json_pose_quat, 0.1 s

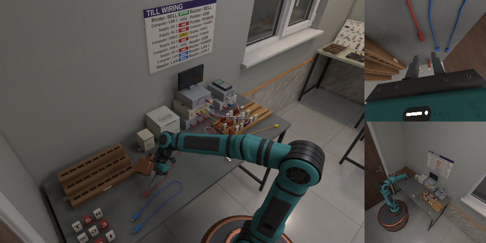R 396 418 887, -28 59 -76, -90 -44 -1, 30. Camera -261 519 1807, 71 -29 -64, -38 -93 0
{"arm": {"position": [0.396, 0.418, 0.887], "rotation": [0.191, -0.795, 0.496, 0.292], "gripper": 0.030}}

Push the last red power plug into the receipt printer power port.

{"arm": {"position": [0.395, 0.425, 0.879], "rotation": [0.193, -0.793, 0.495, 0.298]}}
